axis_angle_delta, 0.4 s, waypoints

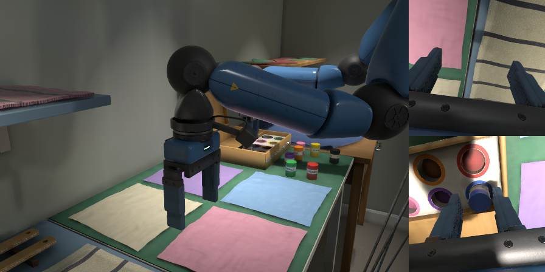R 584 -161 99, 0 0 -100, 0 100 0, 44. L 412 485 166, 0 0 -100, 0 100 0, 94. Base. Camera 146 886 426, 50 -82 -27, -85 -52 -1

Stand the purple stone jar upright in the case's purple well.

right position: -11.1 -2.7 0.2; rotation: 0.19 -0.98 -0.02 0.2
left position: 0.0 0.0 0.0
base: 0.0 0.0 0.0
